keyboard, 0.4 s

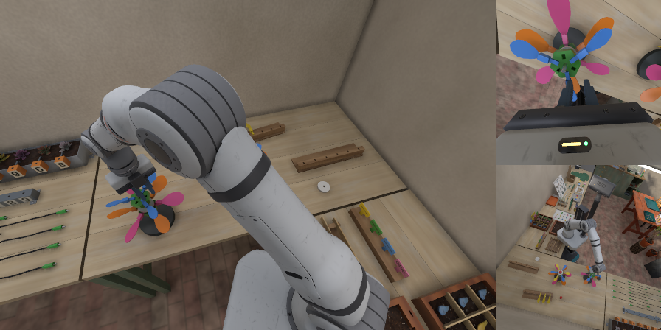R -310 585 328, 8 99 -8, 70 0 71, 20. Base. Head 11 53. Camera 801, 0 80 60, 100 0 0

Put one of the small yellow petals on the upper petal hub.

> d43 f4 w93 i1 e3 j1 z6
